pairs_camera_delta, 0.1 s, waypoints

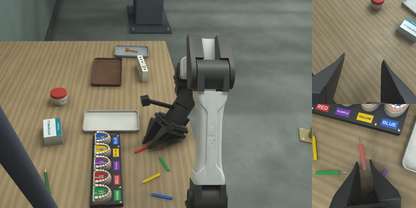R -23 113 1014, -52 83 21, -57 -51 64, 23. L -509 -10 962, 38 30 88, 69 54 -48, 75. Camera 709, 6 -80 -59

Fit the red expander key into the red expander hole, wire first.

R: position x=-1 y=+2 z=+2
